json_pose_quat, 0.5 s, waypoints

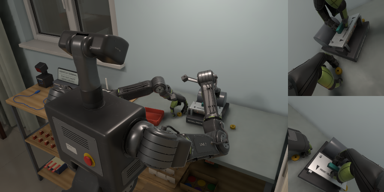R 628 -89 101, 0 -1 -100, 98 18 0, 22, tips 15 28 124, 24 65 125, 6 65 125, -10 40 66, -22 39 60. L 590 50 18, 0 -1 -100, -91 42 0, 42, tips 15 -18 124, 24 -75 125, 7 -76 125, -10 -41 65, -21 -39 59. Base. Camera -386 -548 814, 65 56 -51, 62 -79 -6
{"right": {"position": [0.628, -0.089, 0.101], "rotation": [0.003, 0.640, 0.769, -0.001], "gripper": 0.022, "thumb": [0.015, 0.028, 0.124], "index": [0.024, 0.065, 0.125], "middle": [0.006, 0.065, 0.125], "ring": [-0.010, 0.040, 0.066], "little": [-0.022, 0.039, 0.060]}, "left": {"position": [0.590, 0.050, 0.018], "rotation": [0.001, 0.540, -0.842, 0.003], "gripper": 0.042, "thumb": [0.015, -0.018, 0.124], "index": [0.024, -0.075, 0.125], "middle": [0.007, -0.076, 0.125], "ring": [-0.010, -0.041, 0.065], "little": [-0.021, -0.039, 0.059]}, "base": [0.000, 0.000, 0.000]}

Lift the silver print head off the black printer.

{"right": {"position": [0.627, -0.089, 0.099], "gripper": 0.000, "thumb": [0.015, 0.037, 0.124], "index": [0.023, 0.057, 0.125], "middle": [0.007, 0.057, 0.125], "little": [-0.021, 0.039, 0.059]}, "left": {"gripper": 0.043, "middle": [0.006, -0.076, 0.125]}}
